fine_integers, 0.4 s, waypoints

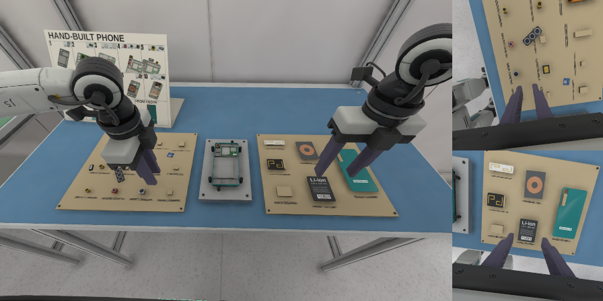R 400 -248 99, 0 1 -100, 1 -100 -1, 66. L 400 203 53, 1 0 -100, 100 1 1, 24. Base. Head 2 50. Camera 147 3 456, 65 2 -76, 3 -100 0
39963,-24786,9901,-31339,-213,37,6615,39966,20252,5301,22007,22289,74,2415,0,0,0,348,8648

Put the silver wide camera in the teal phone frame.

39969,-24808,9916,-31356,-212,34,6615,37449,23506,4119,22092,22356,17,2415,0,3,4,351,8647
